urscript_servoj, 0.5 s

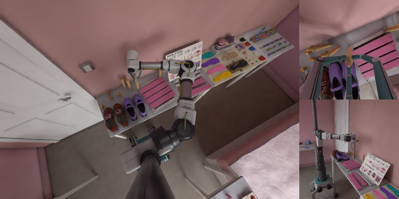R joints 87 42 -90 105 85 -87 -157, 595 -166 216, 4 1 -100, -77 -64 -3, 20, tips 0 -16 198, 14 8 198, -14 8 199. Torso joints 408. Base. Camera 39 -33 1147, 32 -16 -93, -44 -90 0
servoj([1.5242, 0.7333, -1.5691, 1.8296, 1.4853, -1.5207, -2.7348])
rq_move(226)
set_thumb([0.000, -0.016, 0.198])
set_index([0.014, 0.008, 0.198])
set_middle([-0.014, 0.008, 0.199])
set_torso([0.408])
set_base([0.000, 0.000, 0.0000])

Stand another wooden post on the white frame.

servoj([1.5204, 0.7415, -1.5684, 1.8180, 1.4824, -1.5176, -2.7544])
rq_move(225)
set_thumb([0.000, 0.007, 0.190])
set_index([-0.018, -0.010, 0.182])
set_middle([0.019, -0.010, 0.182])
set_base([0.000, 0.000, 0.0001])
